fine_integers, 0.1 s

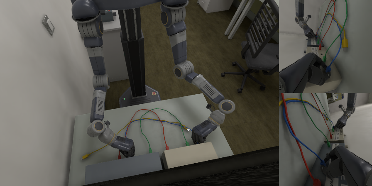R 637 -134 57, 64 5 -77, -1 100 6, 1, tips 18 36 123, 17 60 125, 7 45 63, -10 43 56, -21 42 51. L 640 242 59, 65 -9 -75, 9 99 -4, 0, tips 19 -38 123, 17 -61 125, 7 -45 63, -11 -43 56, -22 -42 51. Base. Camera 739 -53 812, -53 4 -84, 17 98 -6
63716,-13382,5740,145,24464,722,65,1795,3642,12340,1652,5952,12484,667,4463,6288,-991,4254,5621,-2147,4164,5132,63998,24190,5854,904,24231,-950,0,1885,-3765,12311,1709,-6058,12542,660,-4463,6310,-1057,-4304,5623,-2202,-4156,5128,0,0,0

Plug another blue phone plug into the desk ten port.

64993,-13885,5847,329,24285,620,0,1942,6596,10949,2186,2892,10975,663,4468,6284,-1000,4261,5592,-2104,4163,5160,65320,24598,6099,717,24039,-821,31,1936,-6665,10885,2170,-2851,10955,657,-4468,6306,-1079,-4334,5610,-2142,-4108,5158,14,-2,1
